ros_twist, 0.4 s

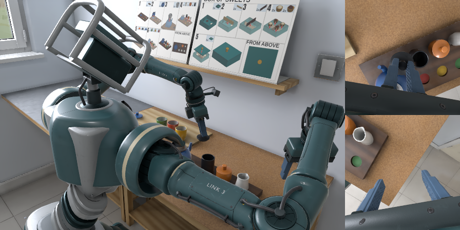R 363 -469 187, 19 18 -97, 70 -72 1, 72. L 418 -95 164, 20 -17 -97, -61 -80 1, 16. Base. Camera -332 -639 631, 67 63 -40, 69 -72 1

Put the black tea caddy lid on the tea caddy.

right_twist: {linear: {x: 0.000, y: 0.000, z: 0.000}, angular: {x: 0.00, y: 0.00, z: 0.00}}
right_gripper: {position: 0.072}
left_twist: {linear: {x: -0.057, y: -0.098, z: -0.044}, angular: {x: 0.00, y: 0.00, z: -0.10}}
left_gripper: {position: 0.009}
cmd_vel: {linear: {x: 0.000, y: 0.000}, angular: {z: 0.000}}
